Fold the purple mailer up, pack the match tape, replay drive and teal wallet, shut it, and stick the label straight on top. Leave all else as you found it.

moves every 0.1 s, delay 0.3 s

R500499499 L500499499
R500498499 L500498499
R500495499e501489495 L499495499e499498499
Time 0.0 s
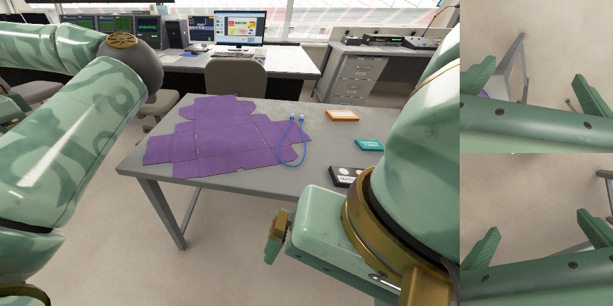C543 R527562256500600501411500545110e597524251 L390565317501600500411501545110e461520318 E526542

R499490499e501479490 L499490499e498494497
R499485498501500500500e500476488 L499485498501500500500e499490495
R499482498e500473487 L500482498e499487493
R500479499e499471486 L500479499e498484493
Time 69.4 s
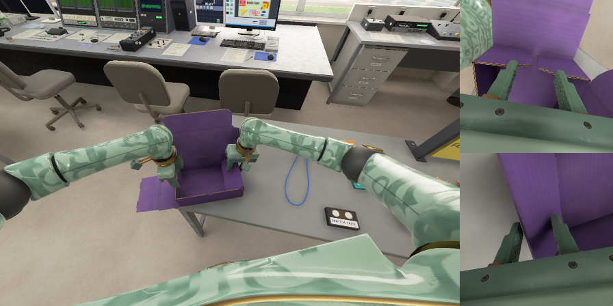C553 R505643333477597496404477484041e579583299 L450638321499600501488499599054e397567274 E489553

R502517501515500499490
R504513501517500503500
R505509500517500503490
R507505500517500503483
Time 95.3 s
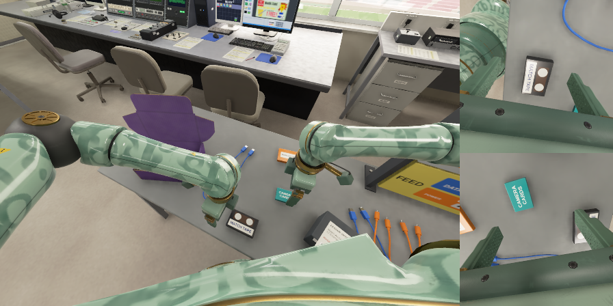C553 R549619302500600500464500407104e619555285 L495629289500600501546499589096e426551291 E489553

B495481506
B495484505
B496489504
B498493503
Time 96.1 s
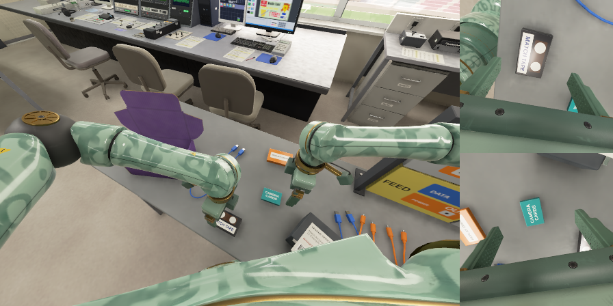C553 R549619302500600500464500407104e619555285 L495629289500600501546499589096e426551291 E489553

L502512497
L504525495
L505533494
L505536493
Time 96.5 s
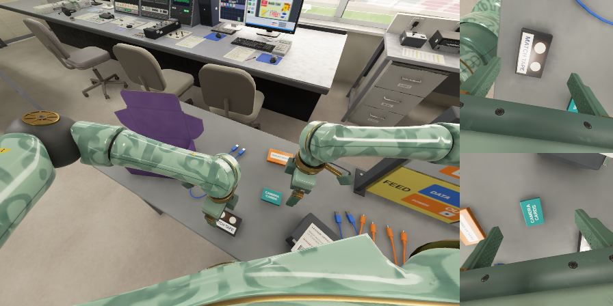C553 R549619302500600500464500407104e619555285 L495630289500600501546499589096e426551291 E489553

L503535495500500500500
L502530497
L501525499
L500519499
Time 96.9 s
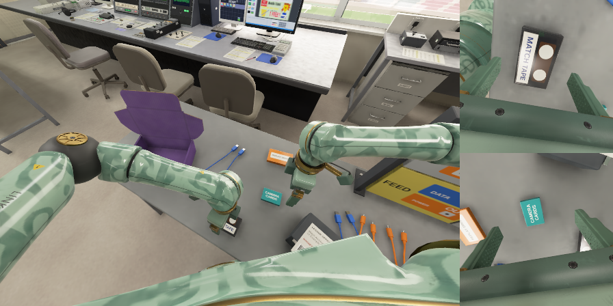C553 R549619301500600500464500407104e619555285 L497647286500600500546500589096e430564288 E489553

L500511499
L500503500
hold
L500499500500500500496
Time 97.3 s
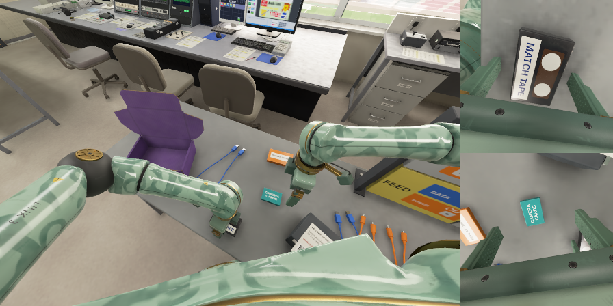C553 R549619301500600500464500407104e619555285 L497656286500600501546500589096e432570286 E489553

hold
L500499500500500500496
hold
L500500499500500500496
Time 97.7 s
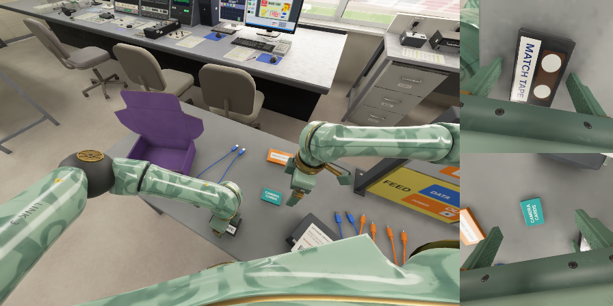C553 R549619301500600500464500407104e619555285 L497656286500600500546500589092e432570286 E489553

hold
L500500500500500500496
hold
L500499499500500500496
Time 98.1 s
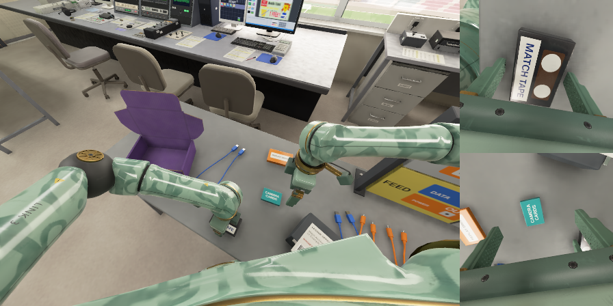C553 R549619301500600500464500407104e619555285 L497656286500600500546500589084e432570286 E489553

hold
L500500500500500500496
hold
L500500500500500500496
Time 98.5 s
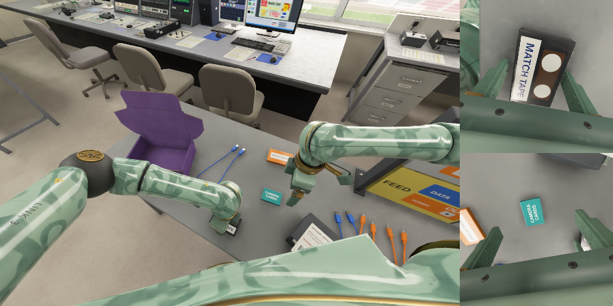C553 R549619301500600500464500407104e619555285 L497656286500600500546500589076e432570286 E489553

hold
L500499499500500500496
hold
L500499500500500500496
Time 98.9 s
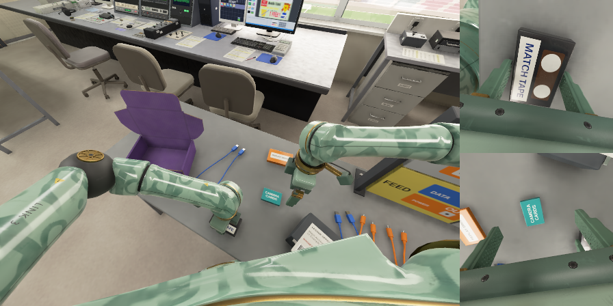C553 R549619301500600500464500407104e619555285 L497656286500600500546500589068e432570286 E489553

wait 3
R504502514 L499483500500497500500
R508505529 L499466500500494500500
R510507539 L500455500500492500500
R511508544 L500452499500491500500
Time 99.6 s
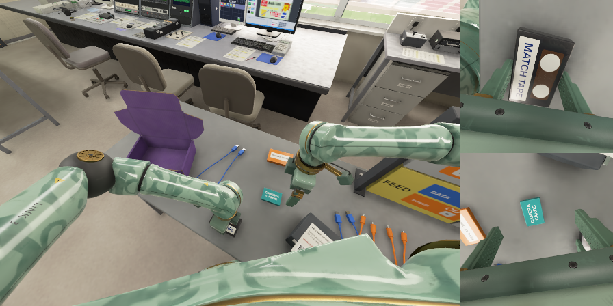C553 R549619302500600500464500407104e619555285 L497655286500600500545500589064e431568287 E489553

R512508546 L499459499500490500500
R512508547 L500471500500488500500
R512509547 L500485500500485501500
R512508547 L500494500500483500500
